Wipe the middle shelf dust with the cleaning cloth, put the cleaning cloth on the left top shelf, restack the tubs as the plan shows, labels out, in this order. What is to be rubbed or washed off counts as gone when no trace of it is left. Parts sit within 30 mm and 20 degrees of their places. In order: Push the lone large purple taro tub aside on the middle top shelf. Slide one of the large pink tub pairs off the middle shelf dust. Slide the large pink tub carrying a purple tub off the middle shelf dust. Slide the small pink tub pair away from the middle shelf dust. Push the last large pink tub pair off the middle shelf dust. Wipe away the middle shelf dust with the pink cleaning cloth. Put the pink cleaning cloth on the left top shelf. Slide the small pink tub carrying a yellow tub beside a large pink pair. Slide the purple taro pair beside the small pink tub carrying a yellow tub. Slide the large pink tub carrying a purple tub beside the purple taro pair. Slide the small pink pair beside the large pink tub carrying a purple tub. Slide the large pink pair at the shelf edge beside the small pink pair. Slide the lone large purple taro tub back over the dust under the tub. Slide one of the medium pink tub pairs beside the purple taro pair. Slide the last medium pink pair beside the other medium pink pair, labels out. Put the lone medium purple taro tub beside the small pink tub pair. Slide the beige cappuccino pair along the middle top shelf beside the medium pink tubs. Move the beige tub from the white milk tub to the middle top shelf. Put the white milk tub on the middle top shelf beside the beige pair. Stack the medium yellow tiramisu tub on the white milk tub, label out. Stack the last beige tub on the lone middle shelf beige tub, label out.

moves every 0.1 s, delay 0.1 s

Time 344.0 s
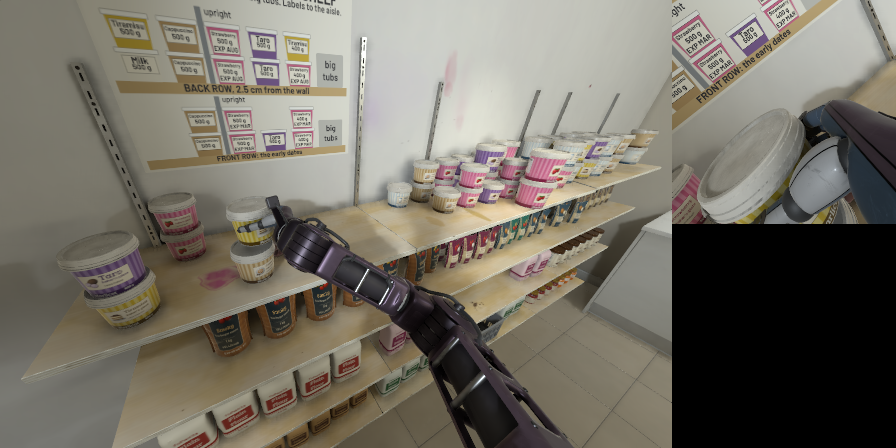C528 R461555362408521533534500594076t511491603i517581606m503580605r490578602l478574592e547584314 E489528

R551492528500507501500e533494496
R552496529500507500500t504539502l499500500e533496494
R551498529500507500500e533497492
R550498528500507500500e529496492
R551497528501507500500e527495492
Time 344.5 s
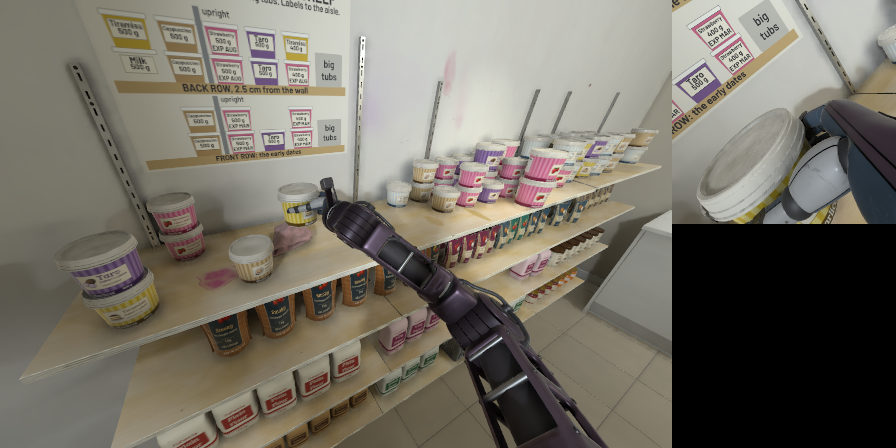C528 R485553377412521543544500590076t512491604i517582605m503580605r490578602l477574592e562581312 E489528

R551498528501507500500e525495492
R551498528500507500500t502538502m501483499r500495500
R551497528500507500500
R551497529500507500500
R550498528500507500500
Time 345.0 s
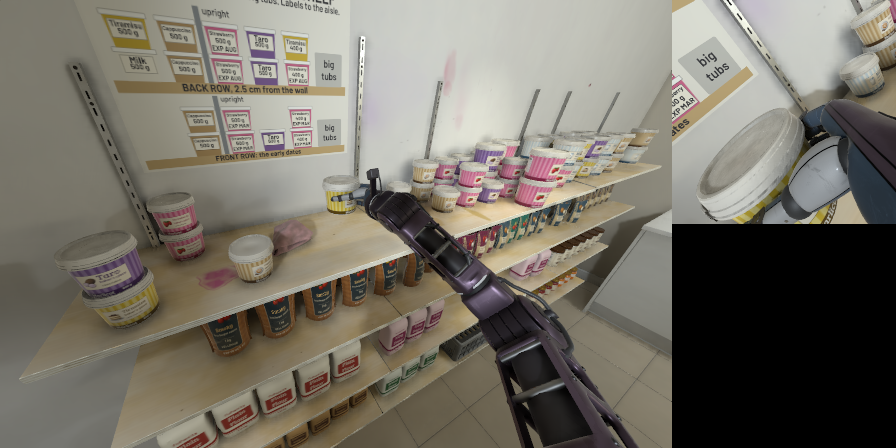C528 R510553393418521553554500584076t513492604i517582605m503580605r489578602l477574592e574578308 E489528

R549497527500507500500t501537502i500480501e511490496
R547497526501507500500e509489497
R539497521501506500500e506489499
R530498515500505500500
R517498508500503500500
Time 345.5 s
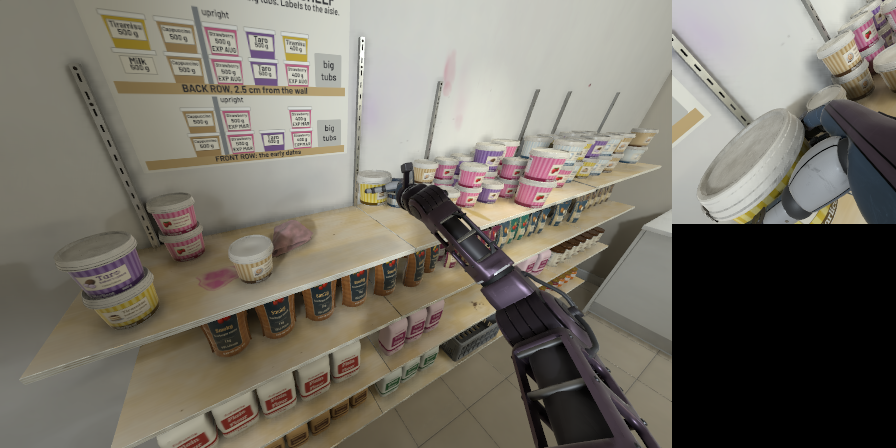C528 R532552407423521561562500578076t512492604i517582605m503580606r489578602l477574592e578574307 E489528

R507498503
hold
hold
Rt500536502
R499498497
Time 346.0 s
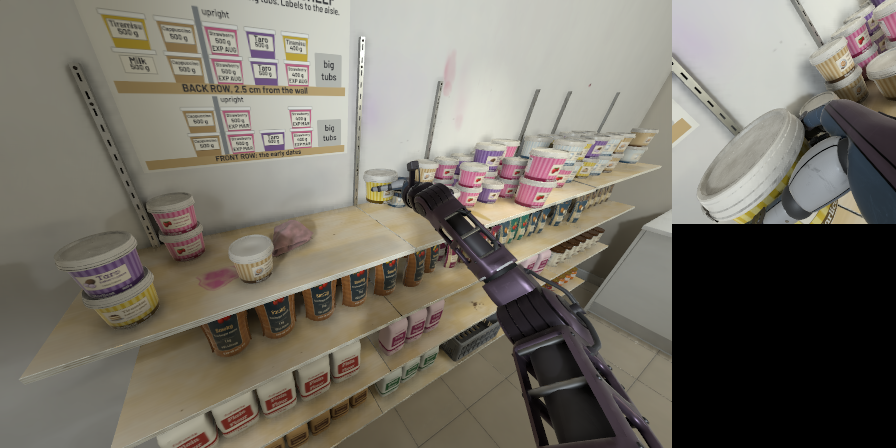C528 R536553409425521562564500577076t512492604i517582605m503580606r489578602l477574592e579573307 E489528

hold
R499497496
R499497496
hold
hold
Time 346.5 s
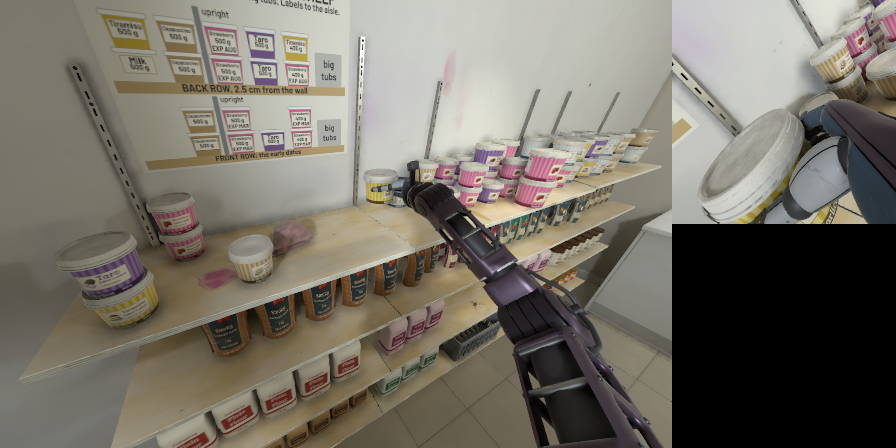C528 R536552409425521562564500577076t511492604i517582605m503580606r489578602l477574592e579573307 E489528

hold
Rt502535502i501480501r501494501l499499500 B503499500
B513495500
B526489500
B539483500
Rt503536503r500496500l499501500 B548479500
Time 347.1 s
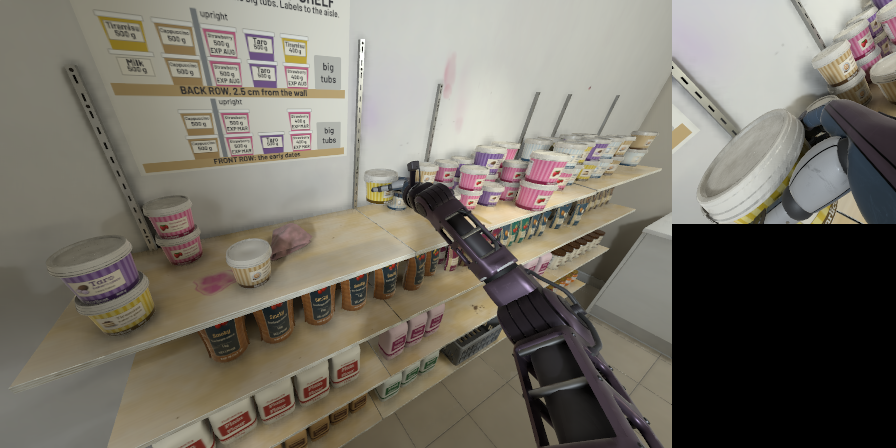C528 R536551409425521562564499577076t511491604i517581606m503580606r490578603l477573592e579573308 E489528

B554477500
B553477500
B550478500
B542482501
Rt503535503m500483498l500499500 B530487500
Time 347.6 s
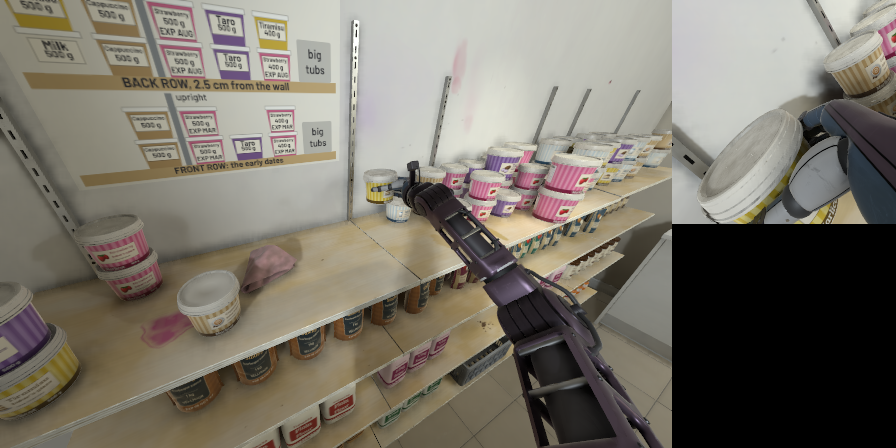C528 R536553408425521562564500577077t511491604i517581606m503580606r489579602l476575592e578573303 E489528

B517493500
hold
hold
hold
hold
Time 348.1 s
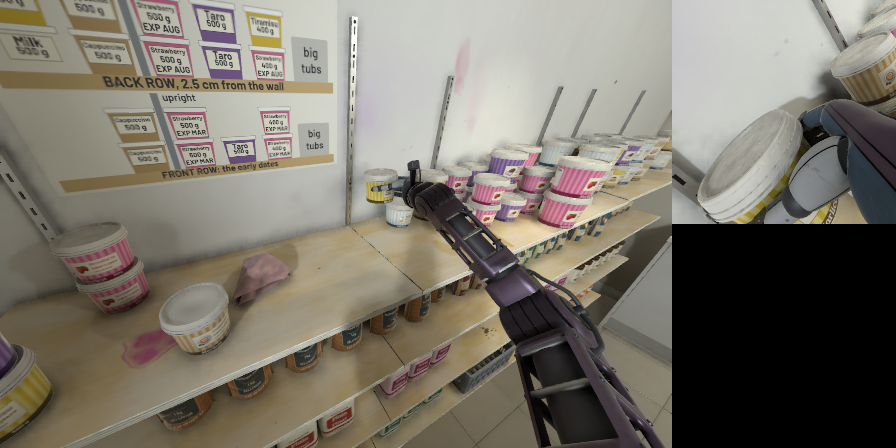C528 R536552408425521562564499577077t512491604i517581606m502580606r489578602l477574592e579573307 E489528

hold
hold
Rt502534503i500480501
hold
hold
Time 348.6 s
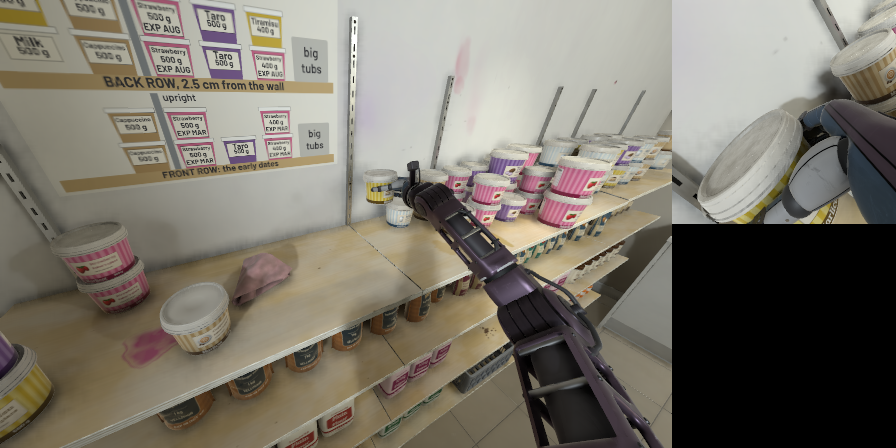C528 R536553409425521562564500577077t512491604i517581606m502580606r489578602l476574592e579573306 E489528

hold
R500498499
R506499503500503500500
R513498507500508500500
R524499514500513500500
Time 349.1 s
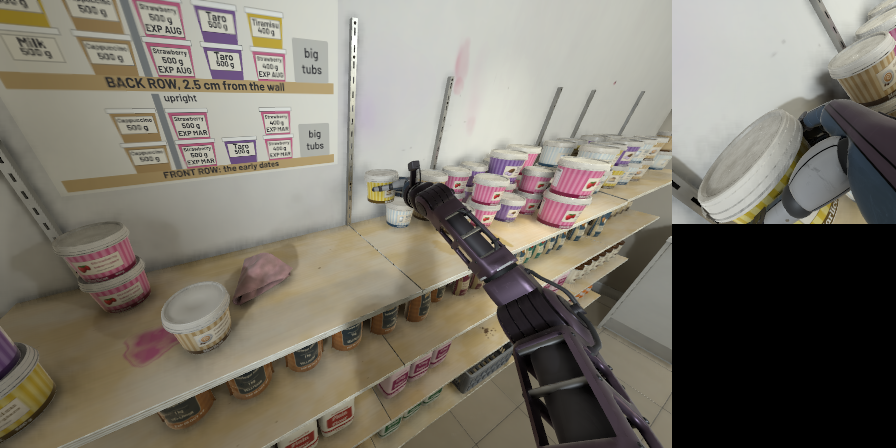C528 R538553410426521564566500576077t511491604i517581606m502580606r489578602l476574592e579573307 E489528

R530499519501517500500
R534503523501519500500
R532506522500518500500
R525507518500515500500t501533503m502483498r501495500l501498501
R517505512500511500500
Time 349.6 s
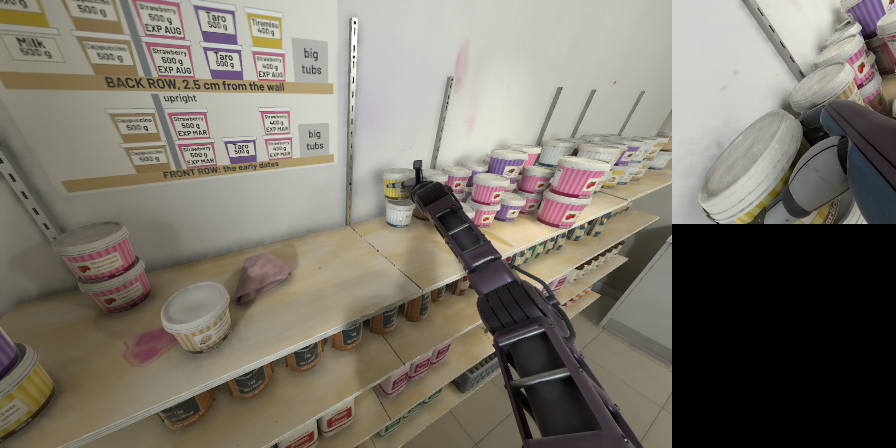C528 R553555421446521581583500555076t511491604i517581606m502580606r489578602l476574592e572571310 E489528

R508503505501506500500
hold
hold
R499497497
hold
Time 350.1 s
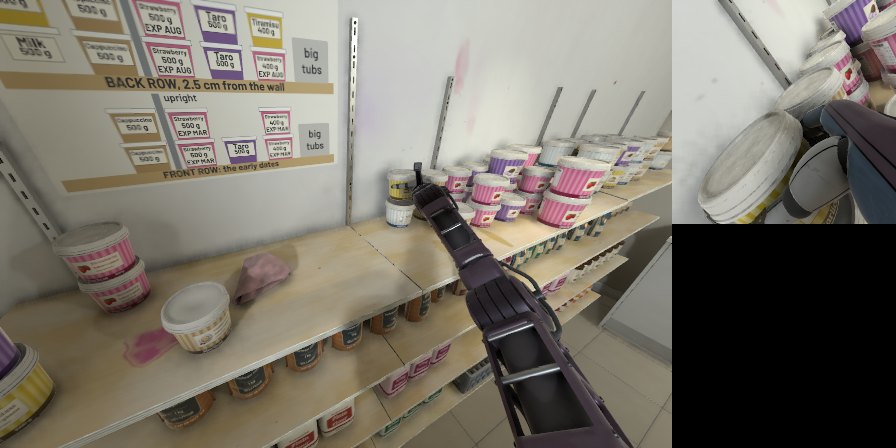C528 R557556424452521585587499549076t511491604i517581606m503580606r490578602l477574592e568571312 E489528

Rt503532503
R498500497
R499505496
R499509496
R499509497
R499506498t501516503i500490501m500492499r500497500l500499500
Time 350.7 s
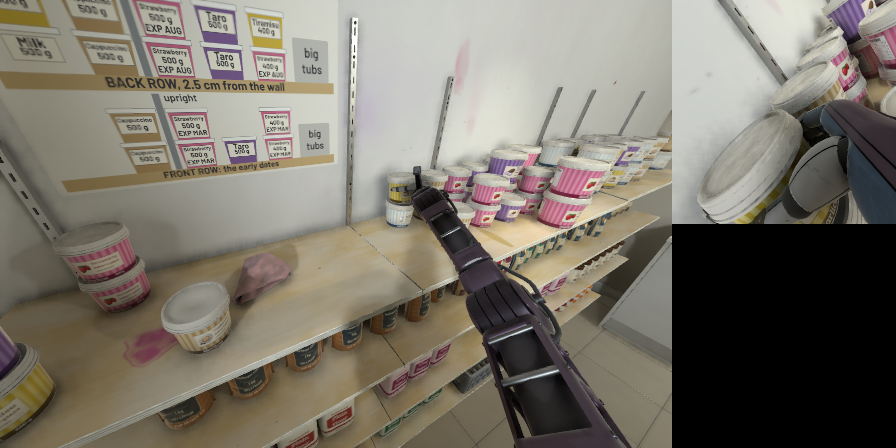C528 R557559424452521585587499549076t511491603i517581606m503580606r490578602l477574592e568572312 E489528

R498503497t499500500i500499500m500500501r500501500l500501500
Rt499498499i500502500m500502500r500503500l500503499
Rt499495497i500503500m500504500r500504500l500505498
Rt501492495i500510497m500513497r500514498l500510496
R499500499t501493496i500511495m500514496r500514497l500515493
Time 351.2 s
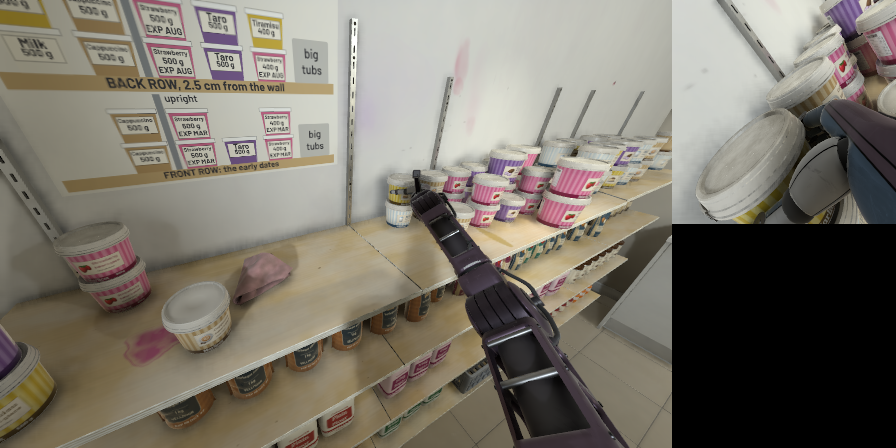C528 R557561424452520585587499549080t511487602i517584605m503583606r490581602l478575592e568574312 E489528

Rt501498499i500508496m501510497l499516491
Rt502502501r500505498
Ri501501500l499506496
Rt502501501r500501500l499503498
hold
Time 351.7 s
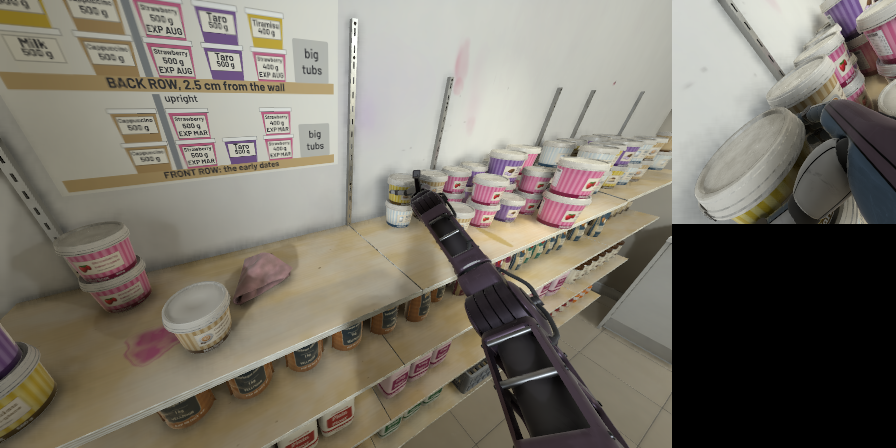C528 R557561424452521585587499549080t514485600i518594601m504595603r489595599l477591584e568573312 E489528

Rl499502499
R500499493t498500500
R502498485e517505493
R504498476t499500500e526510486
R504499469500500500500e530511483
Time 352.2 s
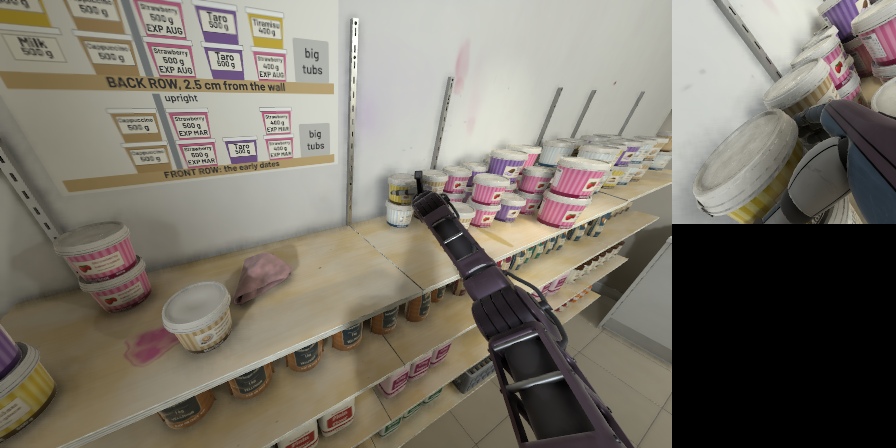C528 R558561421452521585587499549080t513485601i518594602m504595603r489595599l476593582e571575310 E489528

R499502462500499500500l500499500
R492505457500498500500
R479507456500495500500
R466508459500493499500t500498499i500502499m500502499r500502499l500502498
R456508463500491499500t500496497i500504497m500504497r500504497l501503498e510511488
